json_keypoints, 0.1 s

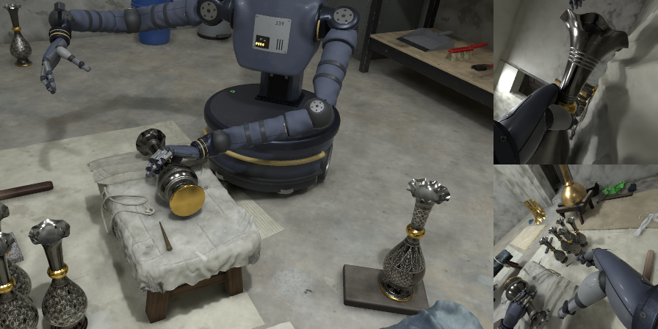R 529 -504 490, 25 81 -54, 87 -43 -24, 96, tips 15 -12 123, 21 106 124, 4 106 125, -13 107 122, -28 104 102. L 625 -174 274, 75 -22 -62, -33 69 -65, 0, tips 20 -60 114, 21 -73 125, 5 -37 119, -12 -56 120, -27 -86 110. Camera 1656 392 1056, -81 -24 -53, -31 95 6
{"right": {"points": [499.1, -600.5, 554.5, 478.4, -479.0, 503.8, 579.6, -528.6, 476.2], "thumb": [15.0, -12.1, 123.1], "index": [21.1, 105.7, 124.2], "middle": [4.0, 106.4, 125.3], "ring": [-12.5, 106.7, 121.6], "little": [-28.1, 104.4, 102.2]}, "left": {"points": [534.5, -147.4, 348.1, 621.6, -167.0, 267.3, 628.2, -180.7, 280.2], "thumb": [19.5, -60.2, 114.5], "index": [21.1, -73.1, 125.2], "middle": [5.2, -37.0, 118.5], "ring": [-11.6, -55.6, 119.7], "little": [-27.0, -86.3, 110.1]}}

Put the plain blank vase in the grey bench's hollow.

{"right": {"points": [498.8, -600.4, 554.6, 478.2, -478.8, 504.1, 579.4, -528.4, 476.6], "thumb": [14.9, -12.0, 123.1], "index": [21.1, 105.6, 124.3], "ring": [-12.6, 106.7, 121.6]}, "left": {"points": [533.6, -148.8, 345.6, 620.9, -167.6, 264.8, 627.5, -181.5, 277.6], "thumb": [17.4, -77.7, 102.2], "index": [20.6, -69.7, 124.8], "middle": [5.8, -31.8, 115.3], "ring": [-11.7, -55.4, 119.7], "little": [-27.2, -88.0, 109.1]}}
